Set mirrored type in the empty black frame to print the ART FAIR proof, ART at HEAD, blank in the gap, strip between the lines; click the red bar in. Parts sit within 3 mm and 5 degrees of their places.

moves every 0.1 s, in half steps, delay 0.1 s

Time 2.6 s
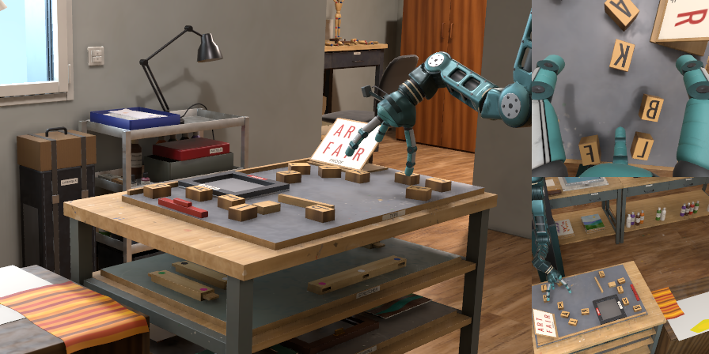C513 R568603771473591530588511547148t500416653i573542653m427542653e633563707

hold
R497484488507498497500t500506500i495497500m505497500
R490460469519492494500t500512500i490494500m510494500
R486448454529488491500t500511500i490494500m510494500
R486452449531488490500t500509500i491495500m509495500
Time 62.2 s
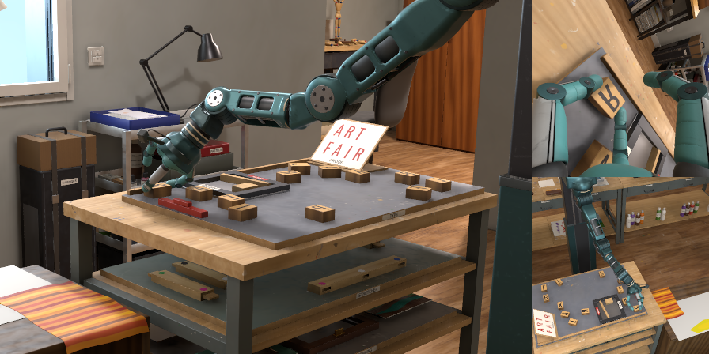C513 R439613731448564556541462583060t500465652i537521652m469518653e532558678

R501468502500502500500
R509460509500516500500
R519464518500530500500
R527472521500540500500
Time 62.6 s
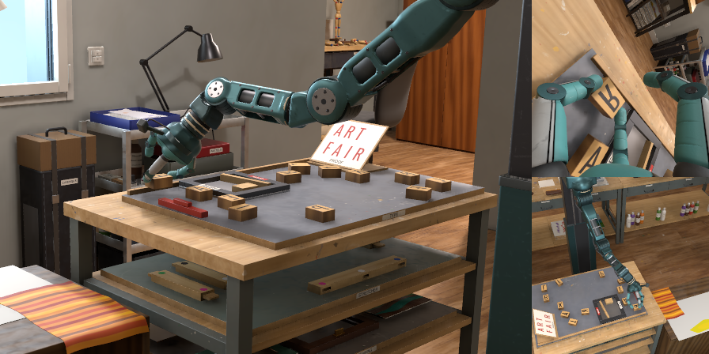C513 R441607733452564559547462579060t500465652i537521652m469518653e532559677

R532480518500542500500
R535484515500542500500
R541488512500540500500
R545492508500540500500
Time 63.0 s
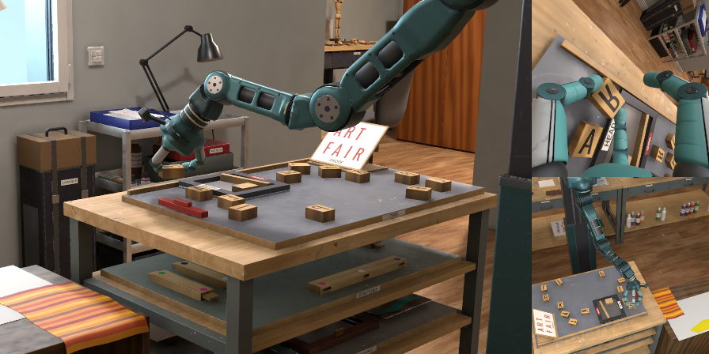C513 R448603737471565571568462563060t500465652i537521652m469518653e534562674

R550494504500542500500
R553496500500542500500
R556496498500540500500
R560498492500540500500
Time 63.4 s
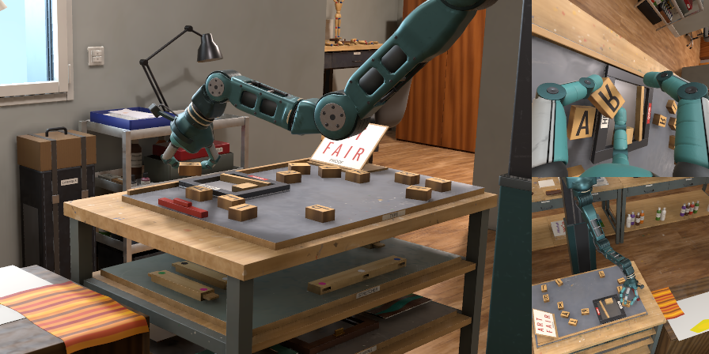C513 R459601738492565576583463541060t500465652i537521652m469518653e536566670

R563498489500542500500
R569500484500542500500
R572500480502540499500
R574504475501540497500
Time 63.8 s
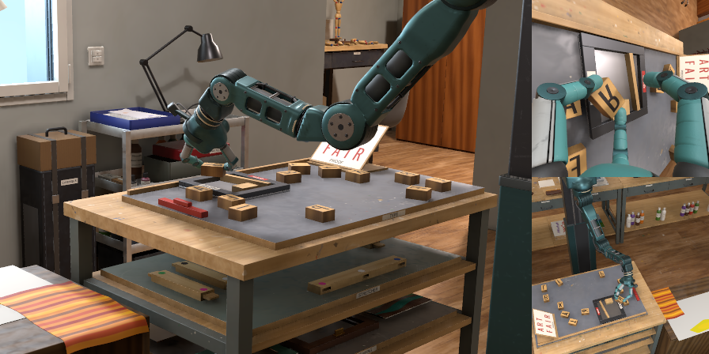C513 R474601735514565575592463515060t500465652i537521652m469518653e539570666

R577504471499542498500
R581506465500542500500
R583508460500542500500
R587512456499540498500
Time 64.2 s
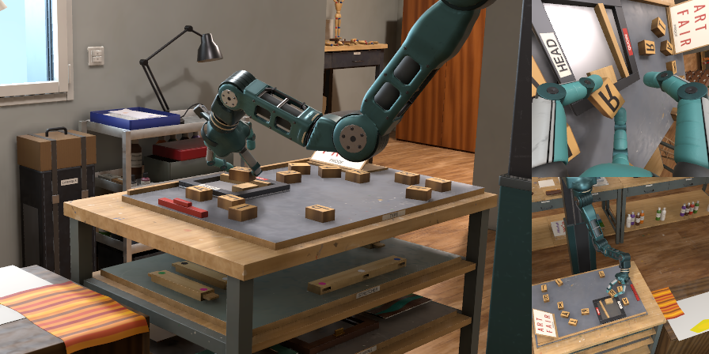C513 R490602728535565568592463488060t500465652i537521652m469518653e544574662

R587514454499540498500
R571514459502532499500
R549514469502524499500
R527524483
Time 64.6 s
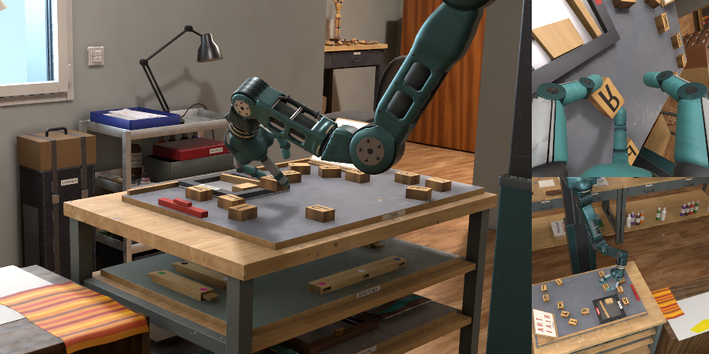C513 R507605719550565557586463466060t500465652i537521652m469518653e551579657

R508532494499504498500
R500532500
R500526500
R500520500
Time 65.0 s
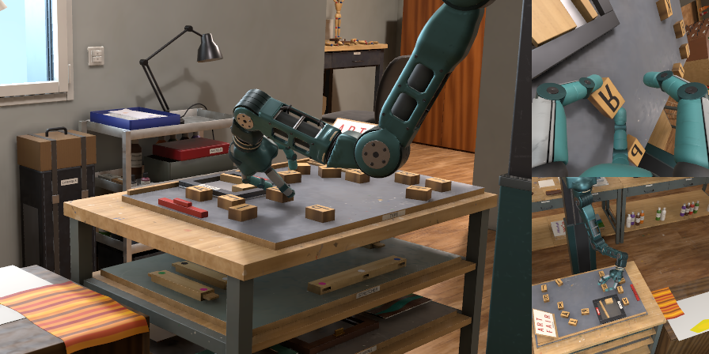C513 R509611718553564555585462463060t500465652i537521652m469518653e554580656

R500514500
hold
R500502500
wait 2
Rt500490500m492505500
Rt500485500m487507500
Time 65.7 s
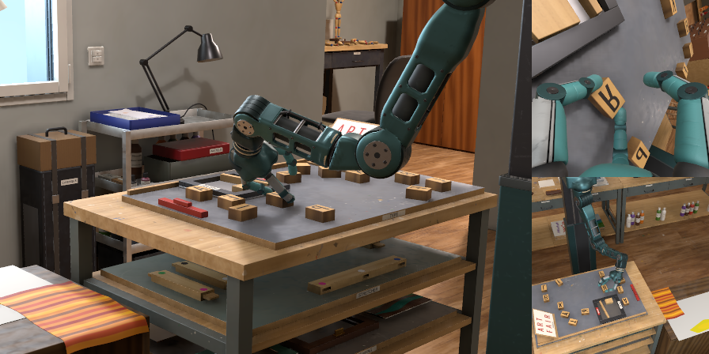C513 R509613718553564555585462463059t500465652i537521652m469518653e554580656

Rt500482499m483510499
Rt500496500m495503500
Rt500505500m503498500
Rt500509500m507496500
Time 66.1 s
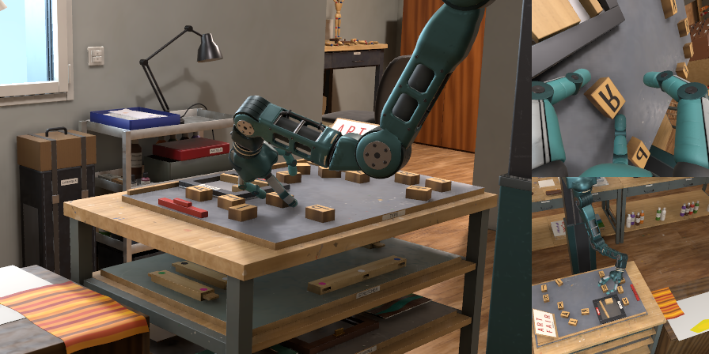C513 R509613718553564555585462463081t500448652i537521652m455526652e554580656

Rt500506500m506497500
hold
hold
hold
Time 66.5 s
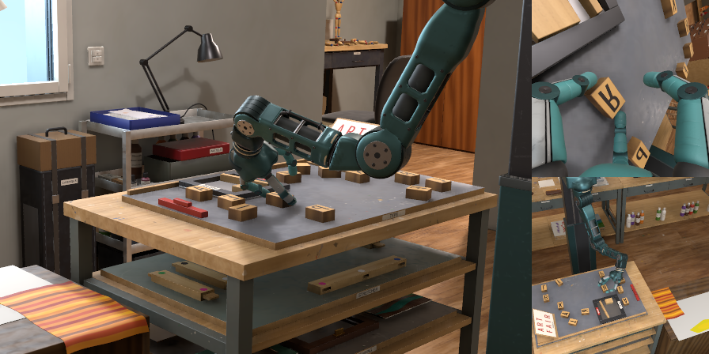C513 R509613718553564555585462463069t500458652i537521652m463522653e554580656

R500484500
R500470500
R500462500
R500468500
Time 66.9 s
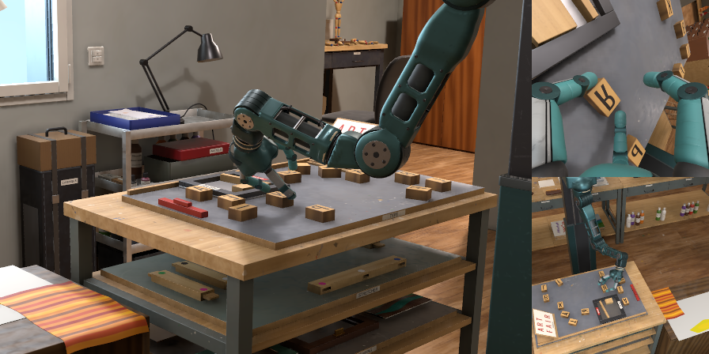C513 R509609718553565555585462463069t500458652i537521652m463521653e554580656

R500480500
R500492500
hold
hold
R499496498498486501500t500504500i496498500m504497500
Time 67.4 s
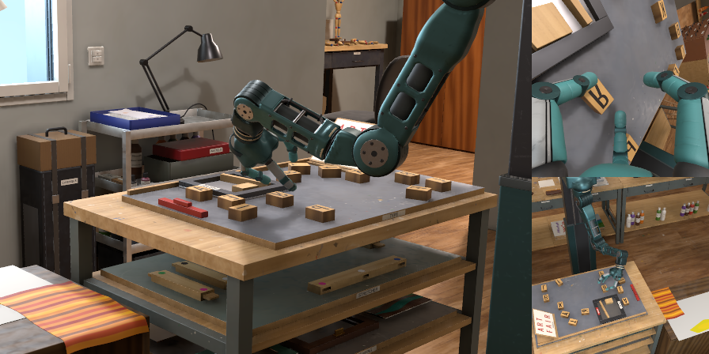C513 R509606718553565555585462463069t500458652i537521652m463521653e553580656

R497490499498470501500
R499490498497462499500t500504500i496497500m505497500
R499492498497462499500t500504500i496497500m504497500
R499496498497462499500t500504499i494496498m506496498
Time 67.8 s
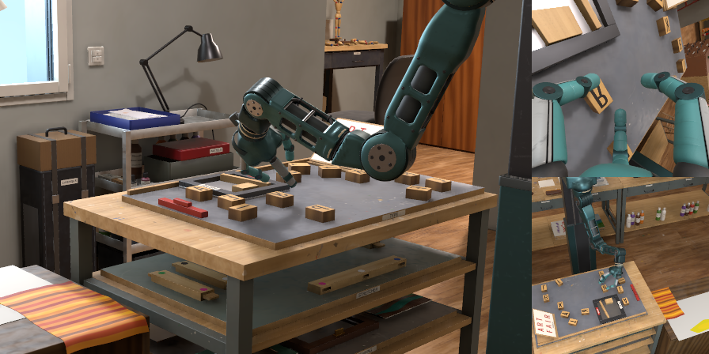C513 R508604718543565562590462478061t500461652i534519653m467519653e557582655

R497498499498462501500t500517495i478487492m522487492
R497498499497462499500t500502500i497498500m503498500
R497498499496462500500t500497502i505503502m495503502
R498498501496462500500
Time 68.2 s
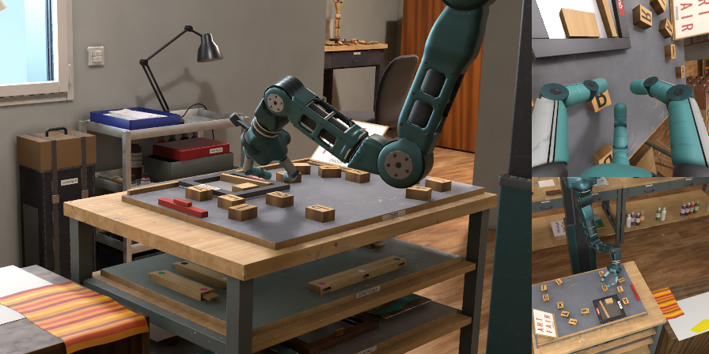C513 R507604718525566571592461504031t500473650i519511649m481511649e565584652

R498500501498462501500
R498500501498462501500
R498500501497462499500
R497500499497462499500
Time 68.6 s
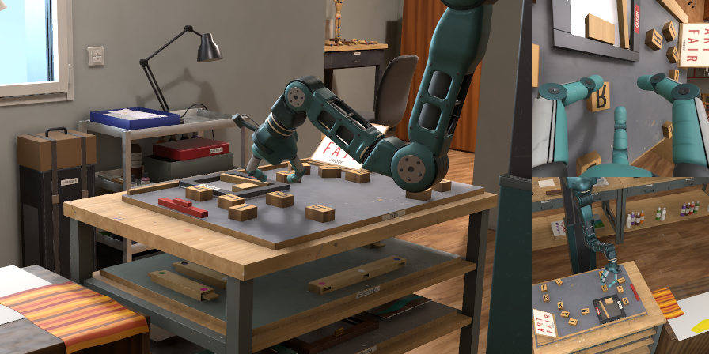C513 R506603718505568573588462530051t500466653i529517652m471517652e571586651

R497500499497462499500
R498500501496462500500
R498502501496462500500
R498502501497462499500
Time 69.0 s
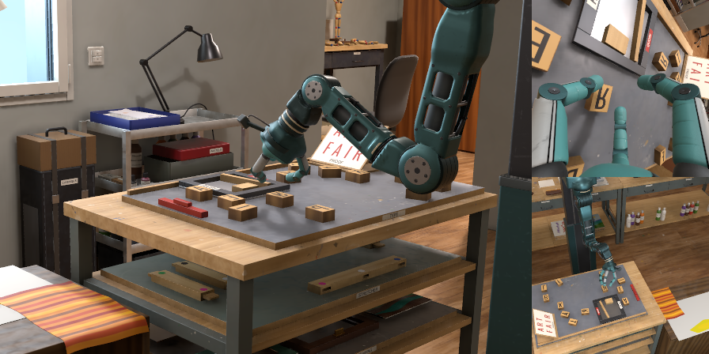C513 R505603718485570570576462553052t500466653i530517652m471517652e575586651

R498502501497462499500
R496502502498462501500
R496504502496462502500
R498506501496462500500
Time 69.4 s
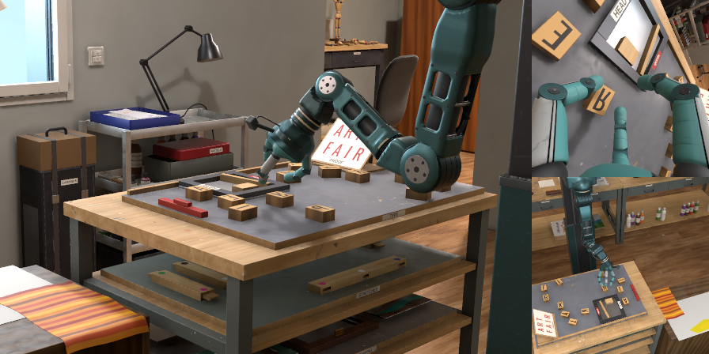C513 R504604717467571562559464572052t500466653i530517652m471517652e576586653

R498506501497464499500
R496506502497472499500
R498506501498482501500
R498504501500490500500
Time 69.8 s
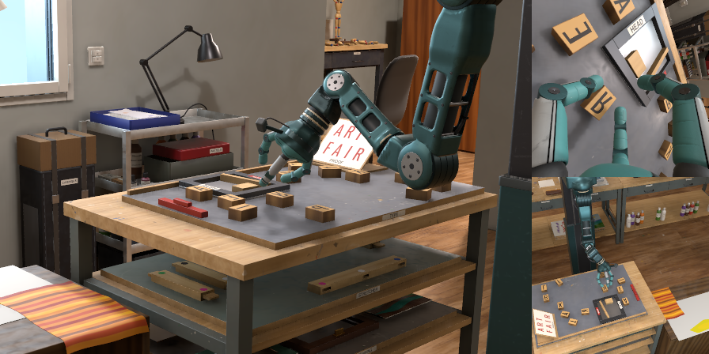C513 R503605717453572551539465585052t500466653i530517652m471517652e575585656

R500502500
hold
hold
R502512510
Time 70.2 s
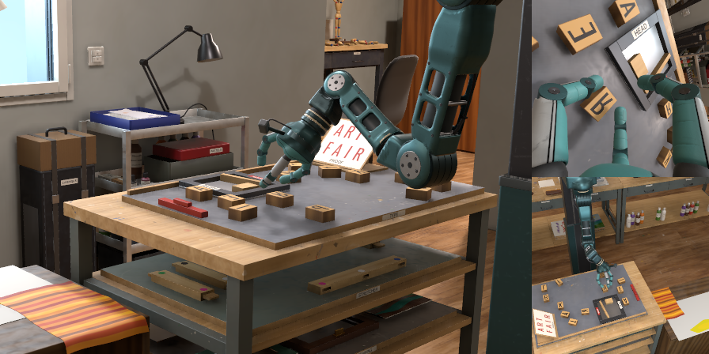C513 R503606717450572549535465587052t500466653i530517652m471517652e575585657

R505524520500498500500
R505528520
R504526514
R501524506
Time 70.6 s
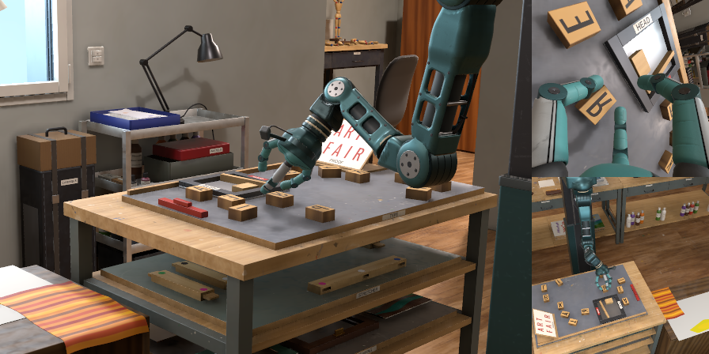C513 R504610720450572548534465587052t500466653i530517652m471517652e575585658

R501522502
hold
hold
R500500500
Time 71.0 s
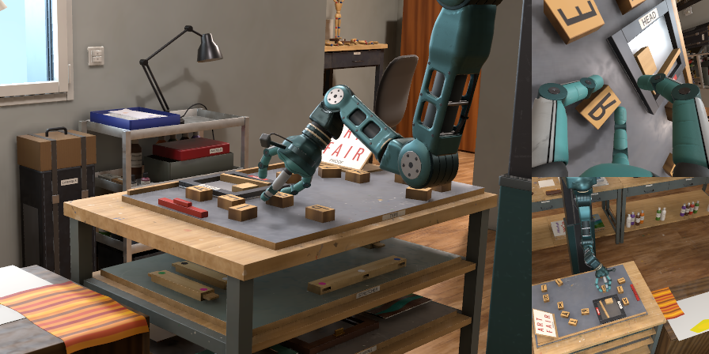C513 R504614721450572548534465587052t500466653i530517652m471517652e575585657

hold
Rt500507500m506497500
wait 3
Rt500503499m504498500
Rt500505499m505497500
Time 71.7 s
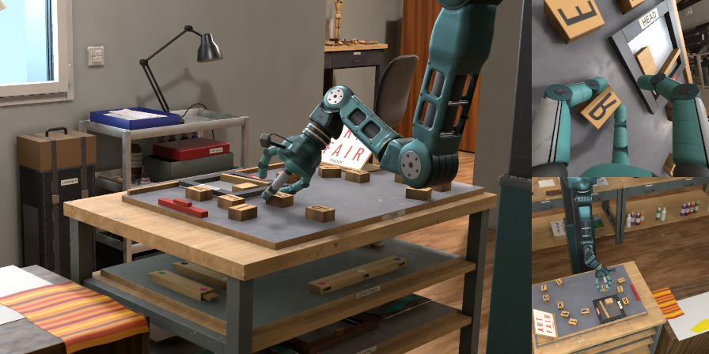C513 R504614721450572548534465587045t500471653i530517652m475515653e575585657

Rt500506498m506496499
Rt500506498m507496498
Rt500506497m508495496
Rm509495495
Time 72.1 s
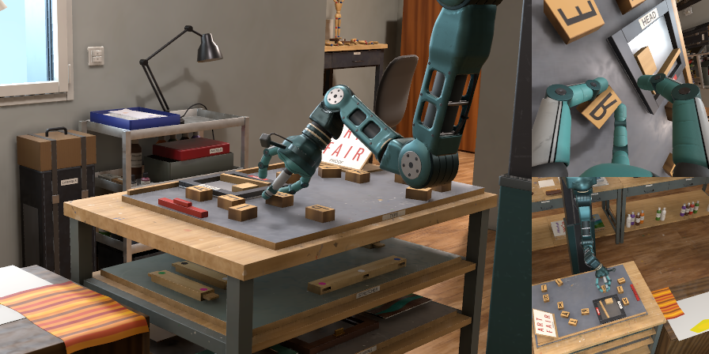C513 R504614721450572548534465587044t500473653i530517652m475514654e575585657

hold
hold
hold
R500484500
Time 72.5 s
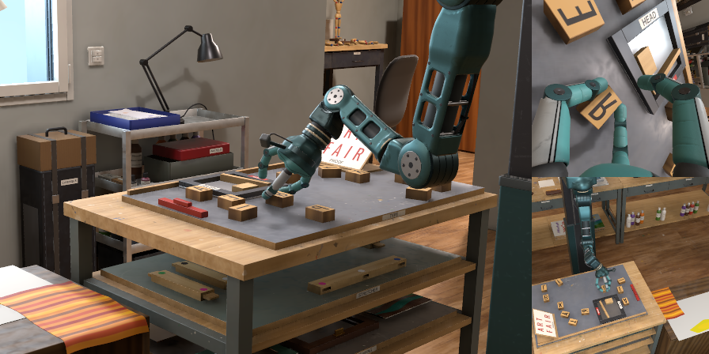C513 R504614721450572548534465587043t500472652i530517652m476514652e575585657

R499468503499502498500
R490458511500514500500
R481460520500530500500
R477466526500538500500
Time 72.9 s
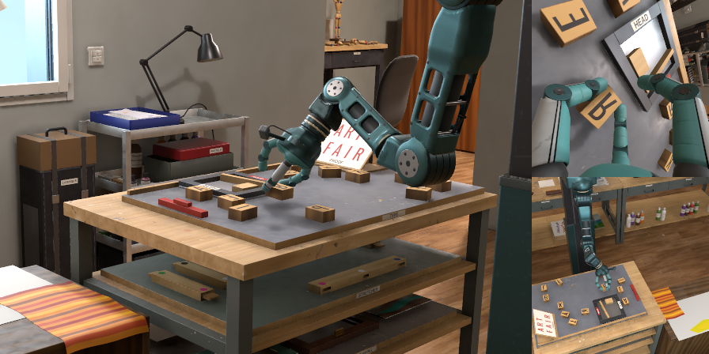C513 R503608722452572550537465586043t500472652i530517652m476514652e574585659

R475470527500540500500
R477476526500538500500
R475476527500538500500
R476478529500540500500
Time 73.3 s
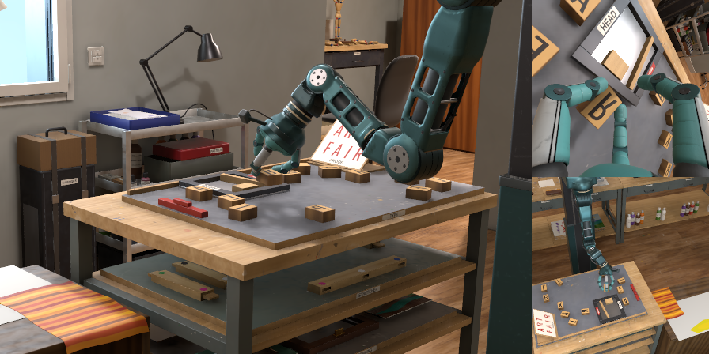C513 R499602728468572561559465573043t500472652i530517652m476514652e568583662

R476478529501540502500
R477480526501538502500
R475480527500538500500
R476482529500538500500
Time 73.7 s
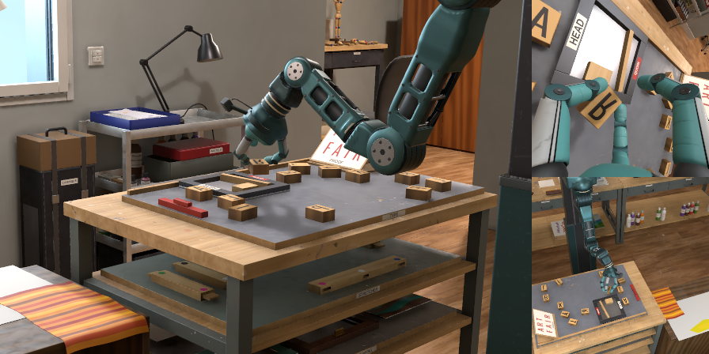C513 R494597734488572568579466551043t500472652i530517652m476514652e558579666

R476482529500540500500
R476482529500540500500
R475480527500538500500
R476480529501538502500
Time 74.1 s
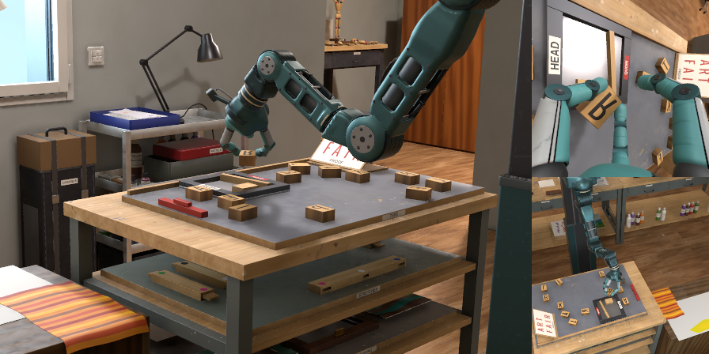C513 R490594740505573569589465529043t500472652i530517652m476514652e550575670

R476480529501538502500
R476480529500538500500
R476478529500538500500
R476478529500538500500
